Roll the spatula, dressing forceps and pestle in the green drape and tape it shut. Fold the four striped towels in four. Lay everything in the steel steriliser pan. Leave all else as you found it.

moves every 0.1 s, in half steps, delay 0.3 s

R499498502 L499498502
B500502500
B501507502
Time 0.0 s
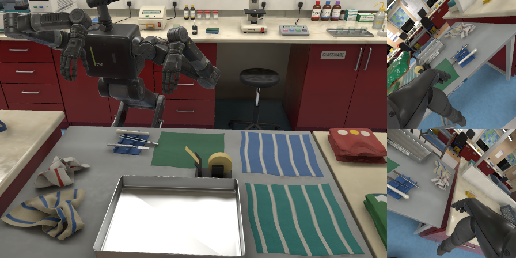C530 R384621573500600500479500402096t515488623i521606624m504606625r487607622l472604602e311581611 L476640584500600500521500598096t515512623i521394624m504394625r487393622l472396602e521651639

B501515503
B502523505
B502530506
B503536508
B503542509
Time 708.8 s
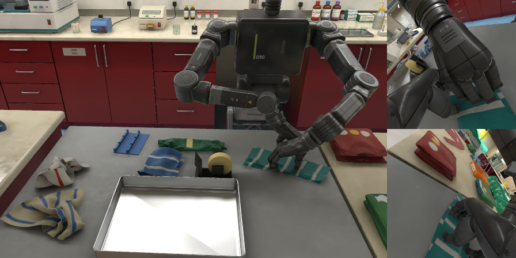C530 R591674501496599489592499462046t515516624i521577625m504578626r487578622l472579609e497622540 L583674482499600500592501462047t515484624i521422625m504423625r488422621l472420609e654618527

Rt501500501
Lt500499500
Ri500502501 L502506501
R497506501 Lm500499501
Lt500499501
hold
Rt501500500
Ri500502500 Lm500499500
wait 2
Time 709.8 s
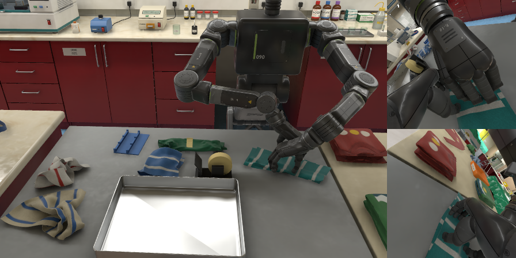C530 R591674501496599489592499462046t515516625i521577626m504578626r487578622l472579609e497622540 L583674482500600499592500462046t515484625i521422625m504423625r488422621l472420609e653618527

L501506503501500498500m500499500
hold
Rt502500500i500502500 Lt500500499m500499500
Rt501504499i500498499m500499499r500495500l501495500 L501504503500500500500t500495499i500502500m500501500r500505500l500505500
Rt501511498i500494499m500497499r500494500l501494500 Lt501487498i500506500m500503500r500506500l500506500
Rt501519497i500490499m500495499 L501504503t502479496i500510498m500505499
R499506502t502520496i500489499m500494499l500498500 L502506501t502478495i500511498m500506499r500503500l500503500
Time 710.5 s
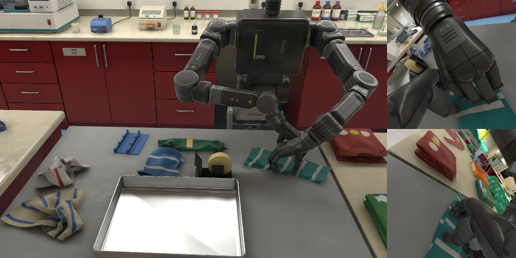C530 R591674501496599489592499462046t515517625i521577625m504578625r487578622l472579609e497622540 L583674482501600500593499462046t515484624i521423625m504423625r488422621l472420609e653618527

Rt502521494i500487498m500492499r500496500l500497500 Lt501484496i500510498m500506499r500504500l500504500
R498506503501500503500t501511497i500491498r500495500l500495500 Lt500496499i500505499r500505500l500505500
Rt500500501i500497500m500496500r500494500l500494500 Lt499503502i500501501m500503501r500505500l501505500
R497506501t499494503i500500501m500498501r500494500l500494500 L501504503t499507503i500498501r500504500l501504500
Rt499492503i500501501 Lt499507502i500498501r500503500l500503500
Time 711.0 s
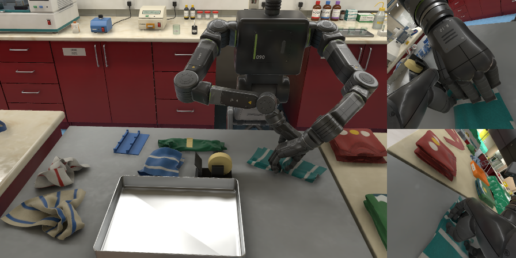C530 R591675501496599489592499462009t517542619i521563623m504569624r487570622l473572609e497622540 L583675482500600500593500462012t516459620i521436623m504430623r488430622l472428609e653618527

Rt499493502i500502501r500497500l500497500 L502506501t500505502m500502501r500503500l500503500
R497508501l500499500 Lt500505502m500501501l500501500
Rt500493502i500505502m500501501r500503500l500503500 Lt500506502i500497501m500500501r500498500l500498500
Rt500490502i500507502m500503501r500506500l500506500 Lt499509502i500496501m500498501r500495500l500495500
Rt500490502i501508502m500504500r500507500l500507500 Lt499510502i500496501r500494500l500494500
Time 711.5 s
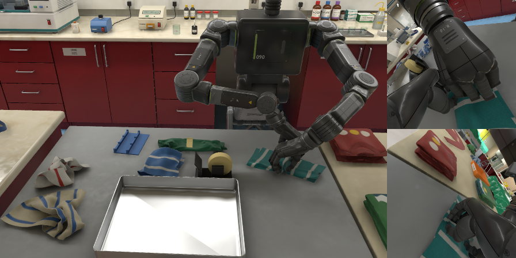C530 R591675501496599489593500462014t516535622i521562623m504566625r487563622l473565609e497622540 L583675482500600499593500462017t516465622i521435624m504432624r488436622l472434609e653618527

Rt500490502i501508502 Lt499510502
R496508502t500491502i501508502m500501500 Lt500510501i500497501m500498501
Rt500500501i500502501m500499500r500495500l500495500 Lt500507501i500500501m500501501r500502500l500502500
Rt501507499i500499500m500498500r500493500l500493500 Li500501500
R497508501t501512497i500496499m500497499 Lt500498500i500502499m499500500r500504500l500504500
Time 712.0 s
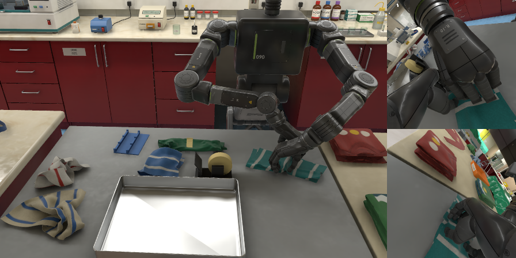C530 R591675501496599488593500462026t515527624i521566625m504570625r487570622l473572609e497622540 L583674482500600499593500462025t515471624i521432625m504431625r488430622l472428609e653618527

Rt501510498 L503506502t501491499i500504499m500501500r500505500l500505500
Rt501512497i500493499m500496499l500499500 Lt502483496i500508498m500503499
Rt502516495i500491498m500495499l500499500 Lt503474491i500512496m500506498
Rt503524489i500486496m500492498r500498500l500498500 Lt504470486i499516494m500509497r500502500l500503500
R496506502t503519491i500488496m500493498r500497500l500497500 L502504501m500508498r500502500
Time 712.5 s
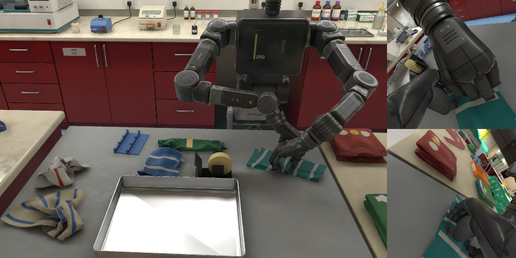C530 R591675501496599489593500462014t515536622i521563624m504567624r487563622l472565609e497622540 L583674482500600499593499462021t515470624i521435625m504433625r488435622l472433610e653618527

R496508502t503519490i499485495m501493498r500497500l500497500 L502504501i499514495m501508498r500503500
Rt503519490i499484494m501493498r500497500l500497500 Lt502479489i500515495m501506498r500503500l500502500
Rt503518491i499484495r500497500 L502504501t502479489i500516494m501506498l500503500
Rt503516492i499486495l500498500 L500506500t502478489m500506498r500502500
Rt502514494i499487496r500498499l500498500 Lt502480490i500516495r500502500
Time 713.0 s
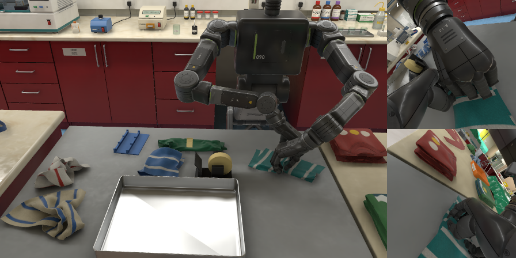C530 R591675501496599489593499462000t516546620i521560624m504561624r487560622l472562609e497622540 L583675482500600500593500462002t517456620i520439623m504439623r488439622l472437609e653618527

Rt502511496i499488497m500495499 Lt502481491m500506499l500501500
R496508502t503518492i499485495m500494498r500498500 Lt502478489i500517494m500507498l500501500
Rt503519491i499484494m500493498l500499500 Lt502476487i499518493m500508497r500502500l500502500
Rt504523487i499481492m500491496r500498500l500498500 Lt502475487i499519493
Rt504524486i500480492 Ll501502500
R497508501 L502506501r500501500
Lt501475486i497520492m501508497r500501500
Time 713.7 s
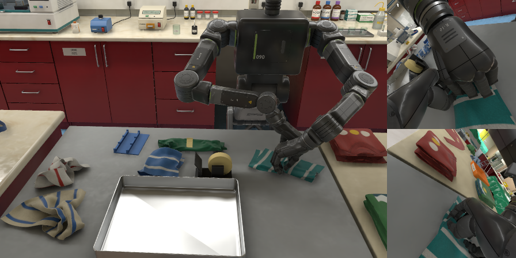C530 R591675501496599488593499462000t515546621i520559625m504559625r487556622l472558609e497622540 L583675482500600500593500462000t518456621i521440624m504441623r488443622l472441609e653618527

Rt503524487m501492497r500499500l500499500 Ll500501500
Lm501508497r500501500
L502506501m501508497
Rt504524487i496480492m500492497r500499500l501499500 Lt502474486l500501500
Li499521492r500501500
Lm501508497
Rt505524486i500478491m501491496r500499500l500499500 Lm500509496l500501500
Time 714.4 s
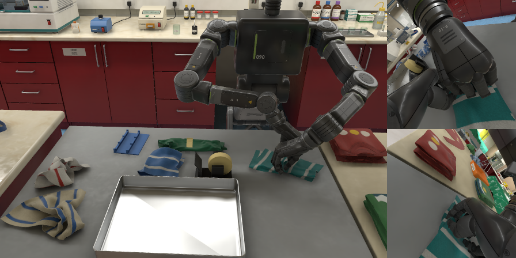C530 R591674500496599488592499462000t516548620i524558625m504557624r487554622l472556609e497622540 L583675482500600500592500462000t518455621i521440625m504442624r488445622l473443609e653618527

Lt501473485i496521491r500501500
R496506502r500499500 L503506502
R496502502t506525486 L503500502m501509497
R496494502 L503494499i498522491
R497484501 L501482498r500501500l500501500
R498472503r500499500l500499500 L502472501i498523490m501510496
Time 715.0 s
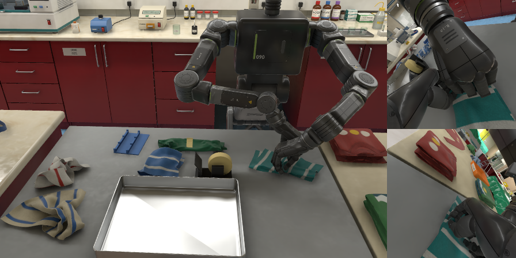C530 R591674501496599489593500462000t513548620i518559626m503557624r487553622l473554609e497622540 L583674482500600500593500462000t518455621i522440626m503442624r488447622l472445609e653618527

R500460504 L502460504t502474485
R501454505i502477490 L504454505499500497500r500501500l500501500
R503450502499496497500 L506450501499496495500i492522491
R506450501497492494500m502490496 L508448498498494492500i492521491m500508496
R510448499496490491500 L514450499498490492500r500501500l500501500
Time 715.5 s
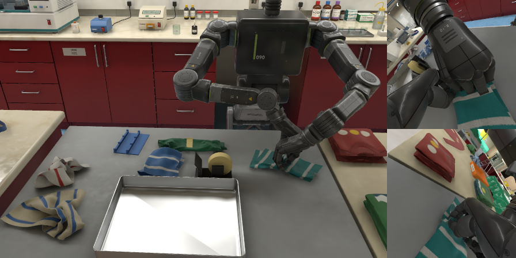C530 R591670501495599489592500462000t513548620i518559626m503557624r487552622l472554609e496620539 L583670482501600500592499462000t518451620i527441626m504445624r488448622l472446609e655616527

R514446499497490489500 L520448498498490492500t503476486i489517492
R518450501499490490500t504525485r500499500 L524450498498490492500
R520454502499490490500 L524452498496490491500i493520491e519464495
R520460502497490489500m500490495 L525460496496490491500t507478487i499524489
R519468504497490489500 L523466497496490491500
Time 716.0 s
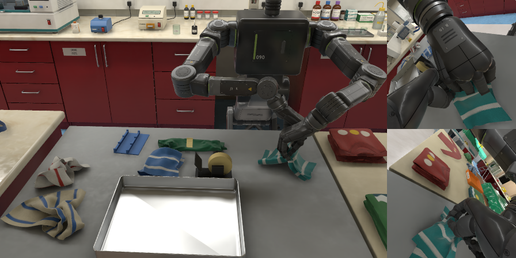C530 R593658501501599487594495467000t516548621i523559626m505557625r487552622l472553609e495615538 L586658481507600498594493467000t515450620i527443626m503445624r488449622l472447610e659610526

R517474503496490486500 L520472498498492487500i497524490
R515478502497492485500 L517476498497492485500r500501500
R512484500497494485500 L517480498496492484500i494523490m502510495l500501500
R511484502498494483500 L517484498497492482500
R511484502497492482500e492508507 L517482498497492482500
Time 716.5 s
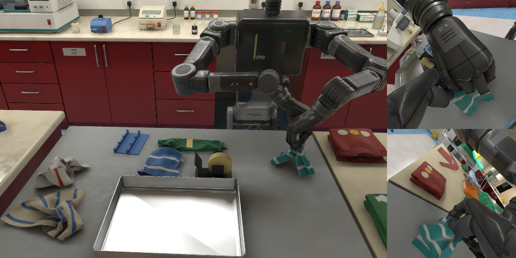C530 R598649500511598485596485476000t516549621i523559626m504557625r487551622l472553609e495613537 L593649480515599496596484475000t515448619i525441626m503444625r488449622l472447610e663603525

R511484502497492482500 L516482500497494482500
R511488502497494482500 L516484500497494482500
R512488503497494482500 L516486500498492483500
R513490501497492482500 L517488498498492483500
R512490500498492483500 L517490498497492482500
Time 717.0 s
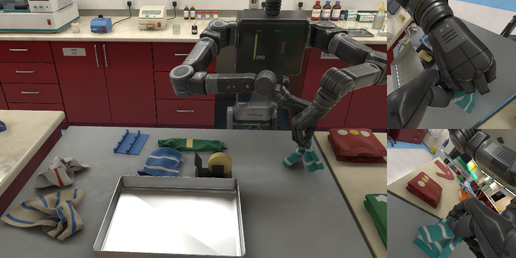C530 R601645500526595484594471482000t515549621i523558626m504557625r487551622l472553609e494615538 L597645479530595495594470482000t515448619i526443626m503444625r488450622l472448610e663597525

R511492502498492483500 L516492500497494482500
R511492502496494484500 L516490500496494484500
R511496502497494485500 L515494502497494485500
R508498502498496487500 L512496500498494487500
R506498501499496490500 L509498501499496490500
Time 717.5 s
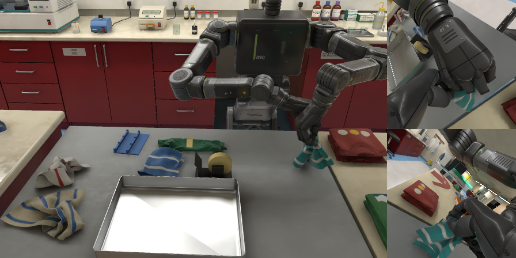C530 R604642500541590484590457488000t515549621i523558626m504557625r487551622l472553609e493620540 L602642479544590495589456489000t515448619i526443626m503444625r488450622l472448609e661593524

R505498503498498492500 L506498501498498492500
hold
hold
hold
hold
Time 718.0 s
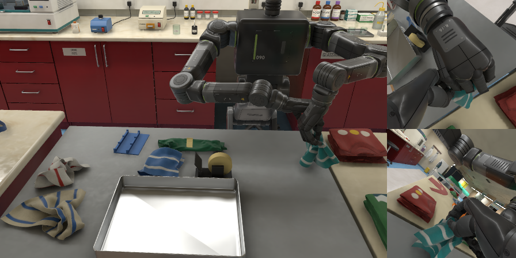C530 R607642499550585484585448493000t515549621i523558626m504557625r487551622l472553609e494625542 L605642479553585496584447493000t515448619i526443626m503444625r488450622l472448609e660591523

hold
hold
R496500502 L496500502
R492504502 L492504502
R486508504 L486508504
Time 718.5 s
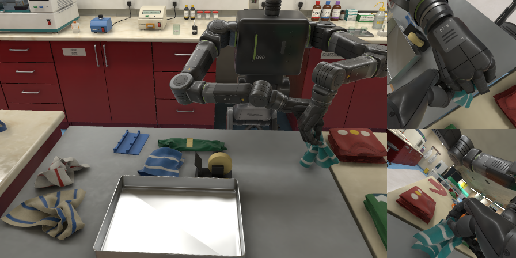C530 R607642499551584484585447493000t515549621i523558626m504557625r487551622l472553609e494625543 L605642479554584495584446493000t515448619i526443626m503444625r488450622l472448609e660591523

R484510504499498497500 L484510504501498498500
R478514506 L479514504e479500497
R474518506499500497500 L475518504499498497500
R472520505499500497500 L473520503
R474522506500500496500 L475522504499500497500
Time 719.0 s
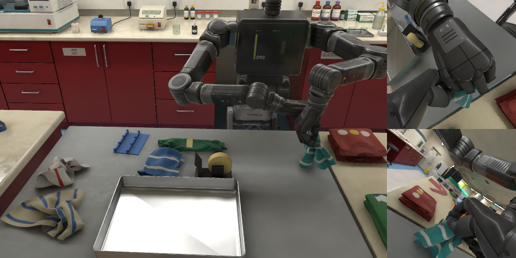C530 R604644500552584484584447493000t515549621i523558626m504557625r487551622l472553609e492626544 L603644479554584496584446493000t515448619i526443626m503444625r488450622l472448609e658592523

R475520504 L475520504
R476520502 L475520504
R476522502 L475522504
R476522502 L476522502
R477522503 L477522503
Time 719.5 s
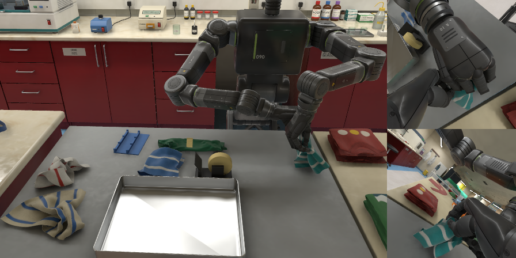C530 R597650500554583484583444493000t515549620i523558626m504557625r487551622l472553609e488631551 L596650480556583496583444494000t515448619i526443626m503444625r488450622l472448609e651594522

R476522505 L477522503
R476524505 L477522503
R477522503 L476522502
R477522503e488508514 L476522502
R477522503e488506514 L476522502
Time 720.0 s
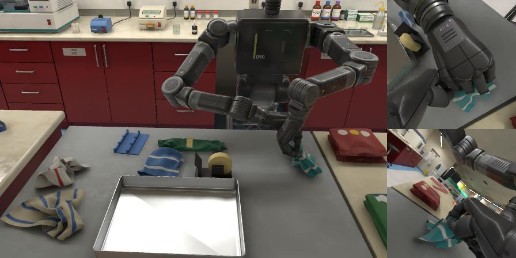C530 R591656500554583484583444493000t515549620i523558626m504557625r487551622l472553609e485634556 L590656480556583496583444494000t515448619i526443626m503444625r488450622l472448609e645597522

R477524503499500502500 L477520503499500502500
R477522503 L477520503
R477520503 L477522503499500502500
R476520505 L476522502
R475520504501500503500 L476520502499500502500
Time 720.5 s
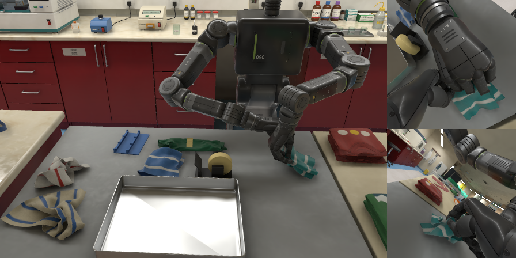C530 R585661501554583484583445494000t515549620i523558626m504557625r487551622l472553609e482635558 L584661480555583496583445494000t515448619i526443626m503444625r488450622l472448609e640600522

R475520504 L475518504
R476518502 L476518502501500503500
R476518502501500503500 L473516503500500504500
R477516503 L476514502
R480510502 L480510502
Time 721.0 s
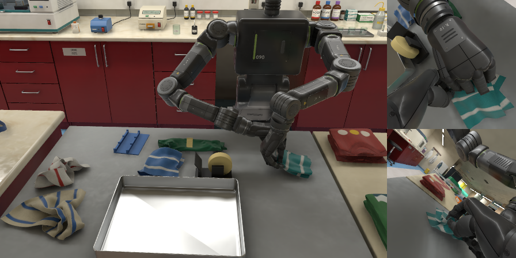C530 R579666501553583484584446493000t515549620i523558626m504557625r487551622l472553609e480637563 L577666481555584496583445494000t515448619i526443626m503444625r488450622l472448609e634603523

R486506504499498502500 L487508502
R491504504 L490504501
R496502502
hold
hold
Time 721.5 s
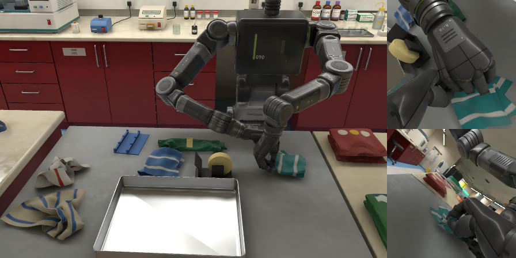C530 R574670501552584484585447494000t515549621i523558626m504557625r487551622l472553609e478638565 L572670481553585496584447494000t515448619i526443626m503444625r488450622l472448609e628605524

hold
R502498504499502502500t504522488i497479491m501491496 L501498503501500503500t504481489i493520491m501509496l500499500e503494499
R502496504501502503500t502509496i498488495m500495498r500503500l500503500 L502496504t502494498i494513495m501505498r499496500l500496500
Rt500492503i499497499m500501500r500507500l500506500 L503496502500500504500t501511504i497503498m501499500r500492500l501494500
R502496504500500504500t501487503i500500499m500502500r500507500l500506500 L504496500500500504500t502516505i500501499m501498500l500494500
R502496504500500504500t500483504i499502499m501505500r500507500l500507500 L504496500501500505500t502523505i498499498m501495500r500492500l500492500
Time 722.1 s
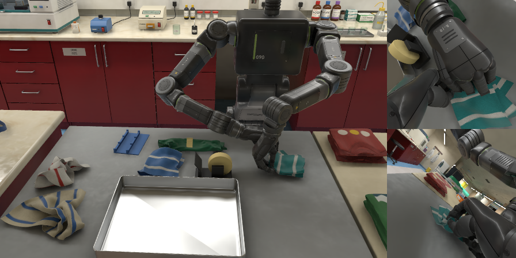C530 R573670501551584483585448493000t515549621i521559626m504557625r487551622l472553609e478638566 L571670481552585496585447494000t513448619i521441626m503444625r488450622l472448609e628605524

R502494501500500504500t501488502i500502500m500502500r500503500l500503500 L502496501501500505500t501519504i498501498m501497500r500497500l500496500
R500494500500500507500t500492500i500505500m500504500r500505500l500506500 L499494502500500507500t501517502i499497499m501492501r500495500l500494500
R497494501500500512500t500498500i500503500m500502500r500503500l500503500 L498494503500500512500t500503500
R496494502501500514500t500498500i500505500m500505500r500505500l500505500 L499494502501500514500t499500499i499496499m501491500r500495500l500495500
R498492503501500514500e491472483 L499494502501500514500i499497499m500492500r500496500l500496500
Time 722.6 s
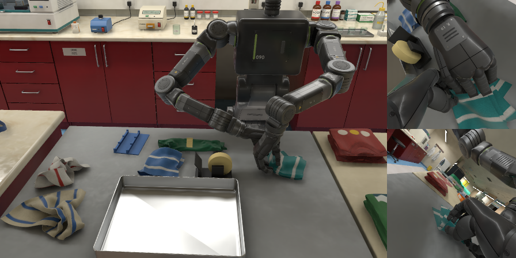C530 R573670501548586484587450493014t515531625i521560625m504560625r487560622l472562609e477636565 L572670481549587497587451493016t515470625i521439625m504441625r488440621l472438609e630605523

R498492503502500513500t500497500i500504500m500504500r500504500l500505500 L497494501502500513500t500501500i499496499m500491501r500496500l500496500
R496492502501500514500i500502500l500503500 L495492501501500514500t500503500i499497499m500491501r500496500l500496500
R498488503501500514500t500497500i500503500m500503500r500503500l500503500 L497486501501500514500i499499500m500493501
R500480504500500516500t500497500 L498480499500500516500t500502500i499500500m500494501r500498500l500498500
R499476506502500517500i500502500m500502500r500502500l500502500 L499476497502500517500i500502500m501496501
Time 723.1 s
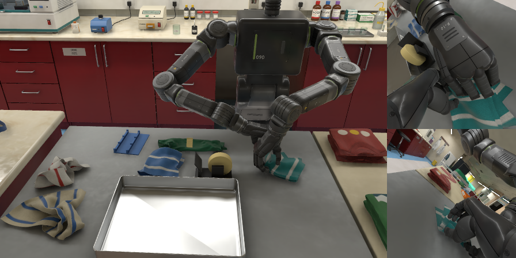C530 R572669502538591485591460492024t515528624i521566625m504566625r487567622l472569609e476631561 L570669481539592497592461493028t515473624i521429625m504431624r488433621l472431609e634606523

R499474506502500517500t500497500i500502500m500502500r500502500l500502500 L498476499502500517500t500502500i500502500m501497501r500498500l500498500
R499476506502500517500m500502500l500502500 L498476499502500517500m501499501
R500476504502500517500i500502500r501502500l500502500 L501476498502500517500m500500501
R499476506501500514500 L506478497501500514500i500502500m500501500r500499500
R498476508500500512500t500499500m500501500l500501500 L514478496500500512500t500501500i500501500r500499500l500498500
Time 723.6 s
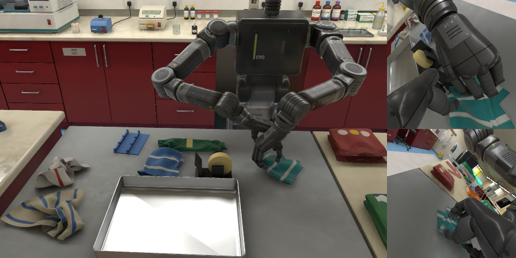C530 R570664503524596486596475492032t515524624i521570625m504570625r487571622l472572609e475623556 L569664480525597498597475493035t515476624i521428625m504425626r488429622l472427609e641608523

R496470511501500514500i500501500 L520472493502500513500m500501500r500499500
R494462510502502517500t500498500i500502500m500502500r500502500l500502500 L527466490501500514500t500502500i499499500m500499500r500498500l500498500
R492460514503504518500t500498500 L537464489502498517500m500499500
R488464514504508516500t500497500i500502500m500502500r500502500l500502500 L543466490501494519500t500503500i499497500r500498500l500498500
R483472513505516512500e488470497 L545472494501486514500m500499500e560498509
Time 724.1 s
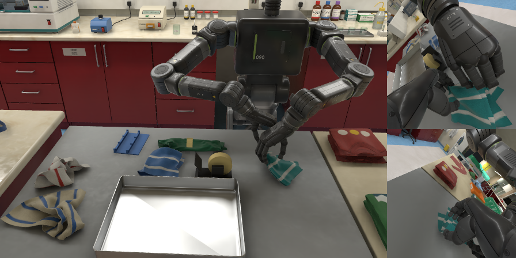C530 R569658504512598487599487492035t515522624i521572625m504572625r488572622l472574609e475618553 L571658478513599499599487492035t515478624i521428625m504426626r488428622l472425610e647608523

R480476511504522505500t500498500i500502500m500502500r500502500l500502500 L546476496500480507500t500503500i500497500m500499500r500498500l500498500
R478480510504526500500 L547480499501476503500
R475480511505528499500t500498500i500502500m500502500r500502500l500502500 L548482497499474502500t501502500i500496500m500498499r500498500l501498500
R476482509506528501500 L548486497499474502500
R474484508506528501500t500498500i500502500m500502500r500502500l501502500 L549486498501474503500t500502500i500497500m501498499r500498500l500498500
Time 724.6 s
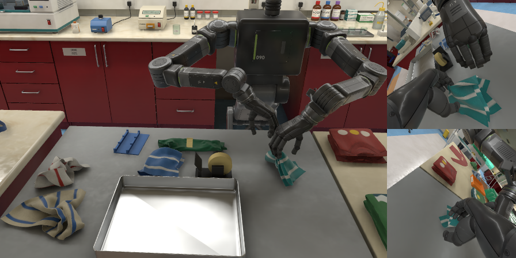C530 R564651507502599490597495477041t515519624i521575625m504575625r488575622l472577609e472611553 L581652476504600500600496505042t514481624i521425625m504424626r488425622l472423610e661608526

R475486507504528500500 L548488500501474503500m501499500
R475488507504528500500t501498500i500502500m500502500r500502500l500502500 L547490499501474503500t500502500i500497500m501498500r500498500l500498500
R477490508506528501500 L542492499499474502500t500502500r500498500
R478490506507526500500t500498500i500502500m500502500r500502500l500502500 L538492499499474502500t500502500i500497500m500498500r500498500l500498500
R481492505505526499500t500498500 L534494501499474502500e537492519
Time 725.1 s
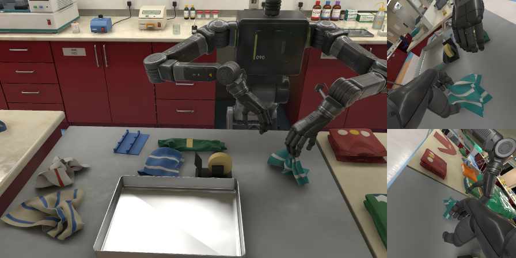C530 R558648509500600494590497456045t514517624i521577625m504577625r488578622l473579609e468609557 L592649476502600501597498525047t515483624i521422625m504421625r487422622l472421610e672607529

R482494503504528500500t500497500i500502500m500502500r500502500l500502500 L530496501499474502500t500502500i500497500m500498500r500498500l500497500e532490516
R488496505504528500500t500498500 L525496501499474502500t500502500r500498500
R491496504504528500500t500498500m500502500r500502500l500502500 L521496503499476502500t500503500m500498501r500497500
R492498502502528501500i500501500 L520498505500476500500m500499501r500498500
R493498500500528500500i500501500 L519498507500474500500t500502500i499498500r500498500l500498500
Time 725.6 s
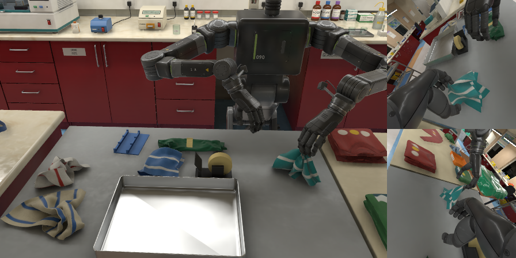C530 R553647510500600499577499437051t515514624i521580625m504580625r488580622l472582609e465608560 L600648475500600500589500546053t515486624i521418625m504418625r487420622l472417610e681606534

R495498501500528500500t500499500i500501500 L517498507500474500500
R494498503500528500500t500498500i500502500m500501500r500502500l500501500 L518498508500474500500t500502500i499498501m500499500r500498500l500498500
R495498504500528500500 L515498511500474500500
R496498502500528500500m500502500l500502500 L515498511500474500500t500502500i500498500m501498499r500498500l500499500
R497498501499528502500l500501500 L512498511500474500500
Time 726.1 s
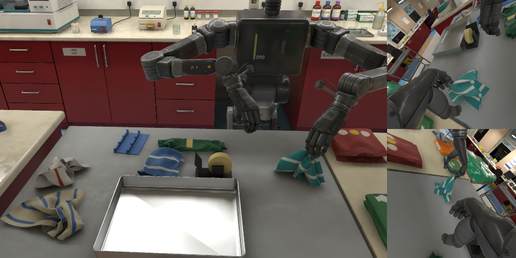C530 R551647510500600500560500420054t515512624i521581625m504581625r488582622l472584609e465609561 L605648476499600500577500564058t515489624i521416625m504416626r487417622l472414610e687605537

R497498501499526502500t500499500i500501500r500501500l500501500 L511498513500476500500t500502500m501498499l500499500
R499498502500524500500e509498489 L506498513500478500500m500499500r500499500
R498498503500520500500 L505498512500482500500i500499500r500499500l500499500
R499498502500516500500 L502498508500486500500
R501498503500512500500 L500498507500490500500
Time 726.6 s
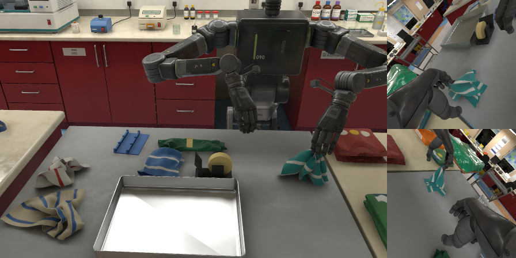C530 R550647510500600500540500408057t515511624i521583625m504583625r488584622l472586609e466610559 L608648478499600500561501579063t515491624i521413626m504413625r487415622l472412610e690605539

L500498504i500501500
Lm500501500l500499500
hold
R499498502 Ll501500500
hold
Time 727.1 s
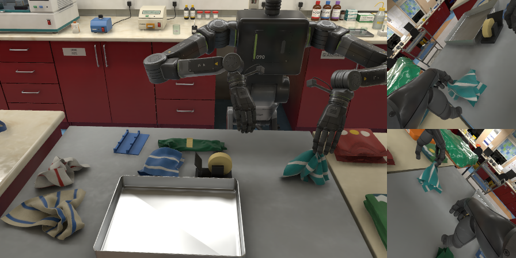C530 R550647510500600500529500404058t515510624i521583625m504583625r488584622l472586609e468610558 L608648480499600500554501584064t515492624i521413626m504413625r487414622l472412609e690605540

Li499501499
Lm500501500
hold
hold
hold
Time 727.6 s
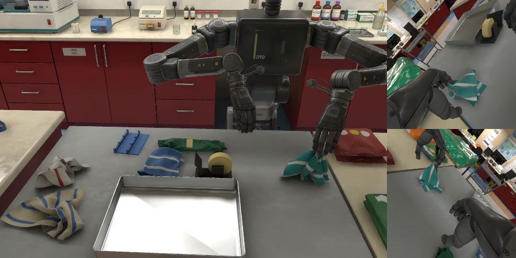C530 R550647510500600500530500404058t515510624i521583625m504583625r488584622l472586609e468610558 L608648480499600500554500584063t515492624i521414625m504414625r487414622l473411609e690605540

hold
Li500500501
hold
hold
hold
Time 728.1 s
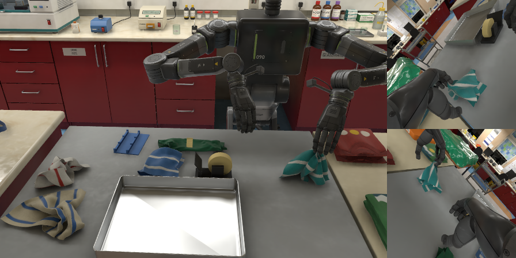C530 R550647510500600500530500404058t515510624i521583625m504583625r488584622l472586609e468610558 L608648480499600500554500584063t515492624i521414625m504414625r487414622l473411609e690605540

hold
Lm501499501
Li501500500
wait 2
Lm500500499
hold
